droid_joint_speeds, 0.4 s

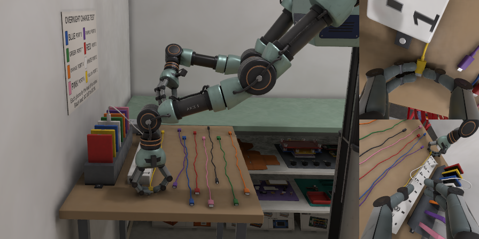R joints 28 6 71 52 -95 -49, 575 -113 1046, 5 72 -69, 58 54 61, 20, tips 0 -19 146, 12 18 147, -12 18 146. L joints 37 2 35 2 -72 20, 580 258 859, 0 0 -100, -93 -38 0, 10, tips 0 15 129, 12 -12 130, -12 -12 129. Torso joints 909. Base. Camera 420 1338 1398, 7 -96 -27, -100 -7 1

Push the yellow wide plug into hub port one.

[0.03, -0.02, -0.04, -0.02, 0.01, -0.01, 0.84, 0.000, 0.000, 0.000, 0.000, 0.000, 0.000, 0.000, 0.000, 0.000, -0.04, 0.00, 0.10, 0.00, -0.06, 0.00, 1.00, 0.000, 0.000, 0.000, 0.000, 0.000, 0.000, 0.000, 0.000, 0.000, 0.000, 0.000, 0.000, 0.000]
